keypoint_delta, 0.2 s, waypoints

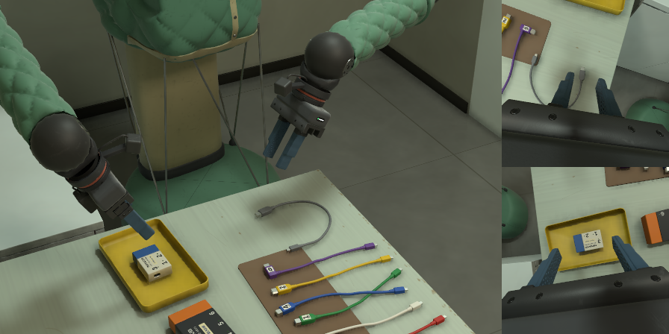R -223 852 1112, 41 88 24, 50 0 -87, 83. L 20 856 1290, -47 84 -27, -50 0 87, 36. Camera 977, -2 56 83, 100 3 0

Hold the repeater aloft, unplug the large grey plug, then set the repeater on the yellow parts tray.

R500500500 L500499501500500499500500499
